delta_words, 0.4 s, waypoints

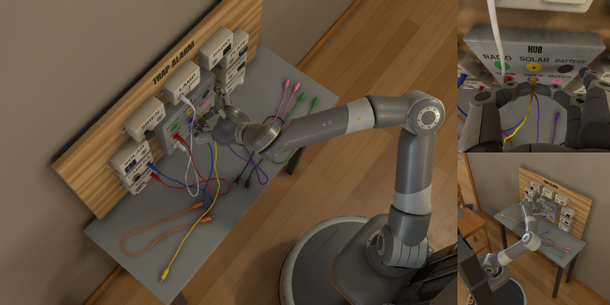R -44 1270 633, -64 58 51, 63 0 78, 5, tips 0 -16 160, 30 95 176, 0 12 161, -30 104 173. Base. Camera 1490, 2 92 38, 100 -3 0

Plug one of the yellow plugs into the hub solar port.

R left 10 away 7 tipaway 0 close 5t500519486i500501500m500470478r500505496 B500500500
